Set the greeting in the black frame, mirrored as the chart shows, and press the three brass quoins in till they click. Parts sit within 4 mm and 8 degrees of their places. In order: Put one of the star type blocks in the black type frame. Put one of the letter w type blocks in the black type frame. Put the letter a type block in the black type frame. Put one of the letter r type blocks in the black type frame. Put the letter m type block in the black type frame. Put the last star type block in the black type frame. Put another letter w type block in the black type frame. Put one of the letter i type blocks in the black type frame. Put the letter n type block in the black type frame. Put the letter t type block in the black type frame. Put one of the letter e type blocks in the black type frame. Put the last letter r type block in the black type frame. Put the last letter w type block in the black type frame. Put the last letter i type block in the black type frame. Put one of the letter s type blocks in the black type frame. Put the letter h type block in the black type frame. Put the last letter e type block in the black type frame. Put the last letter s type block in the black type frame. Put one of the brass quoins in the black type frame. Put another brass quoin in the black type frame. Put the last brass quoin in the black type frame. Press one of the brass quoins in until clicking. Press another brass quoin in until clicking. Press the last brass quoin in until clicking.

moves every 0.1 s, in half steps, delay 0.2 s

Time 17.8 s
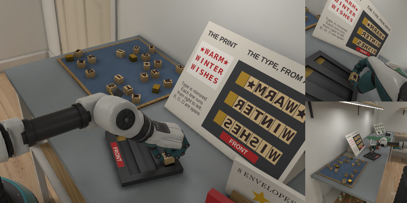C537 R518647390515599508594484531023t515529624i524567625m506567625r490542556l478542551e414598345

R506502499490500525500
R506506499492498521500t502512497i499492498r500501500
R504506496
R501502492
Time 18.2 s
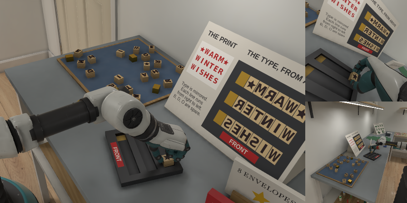C537 R518649389503600503595496532023t515530624i524567626m506567625r490542556l478542551e418602352

hold
hold
hold
Rt501510498i499494499m500495499
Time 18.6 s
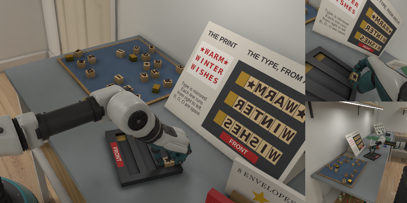C537 R519649388502600503595497532023t516529624i524567625m506567625r490543556l478542551e418602353

Rt500503499i500498499m500498499
Rt500499500i500501500m500501500
Rt500497500i500503500m500503500
Rt500496500i500504500m500504500
Rt500497500
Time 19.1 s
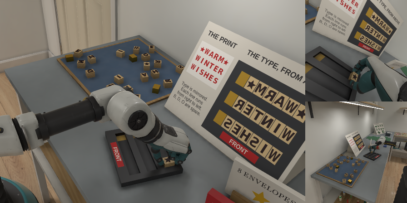C537 R519649388502600503595497532026t516528624i524568626m507568625r490543556l478542551e418602353

Rm500501500
Rt500498500m500499500
R496494502
R496480502
R497460506498498502500t500498500r500500501l500500501
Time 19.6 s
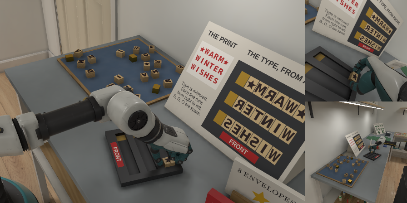C537 R519649388502600503595497532031t516525624i524571625m507570625r490543556l478542551e418602353

R491444529496486502500r500498503l500498504
R479442560498470502500m500501500r500497504l500499503
R470458593498452500500r500499503l501498505
R464478614498442500500r501498504l500500503
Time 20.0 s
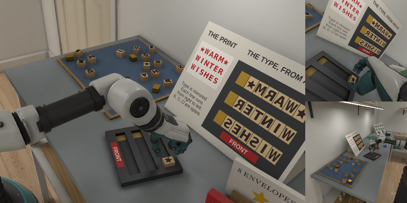C537 R517640394500600502591499542033t515523624i524571625m507570625r490541559l478541554e420599353

R461492624498436500500r500500506
R461496624498436500500l501500502
R461496622500436500500l501499503
R461496622500436500500l501500501
